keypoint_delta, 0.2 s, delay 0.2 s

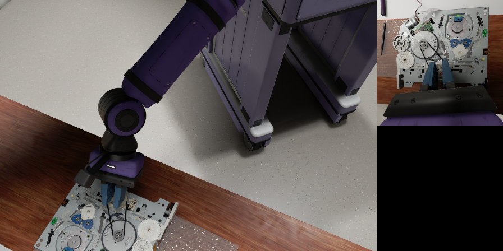R -155 679 269, -16 81 -56, -97 -1 26, 13. Camera 780, 0 84 55, 100 0 0

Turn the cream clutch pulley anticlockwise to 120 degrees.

R490501502517502503524502492
